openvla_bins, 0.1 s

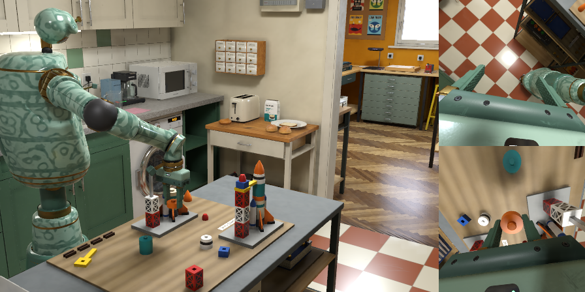R -154 190 1563, -1 96 27, -82 -16 55, 43. L -609 -136 2278, 50 84 20, -8 27 -96, 110. Base. Camera 759, 0 -96 -27

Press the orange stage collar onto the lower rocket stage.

128 118 144 128 128 128 76 128 128 128 128 128 128 255 128 128 128
